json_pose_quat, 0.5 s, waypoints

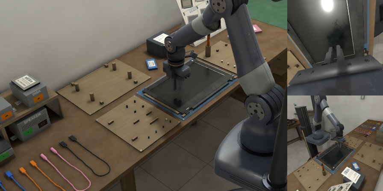R 470 -79 848, 0 -1 -100, -99 15 0, 13. Camera -263 1010 1816, 51 -61 -60, -80 -60 -7
{"arm": {"position": [0.470, -0.079, 0.848], "rotation": [0.002, 0.650, -0.760, 0.003], "gripper": 0.013}}

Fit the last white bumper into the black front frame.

{"arm": {"position": [0.421, 0.073, 0.844], "rotation": [0.001, 0.650, -0.760, 0.001]}}
